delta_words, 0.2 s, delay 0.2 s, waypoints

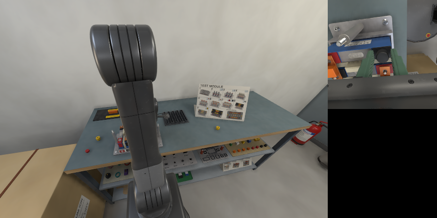R -69 559 461, 0 100 0, 16 0 -99, 31. Base. Head -11 38. Camera 684, 0 61 79, 100 0 0

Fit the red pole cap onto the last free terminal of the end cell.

R left 10 up 30 tipaway 0 close 1 B500500500
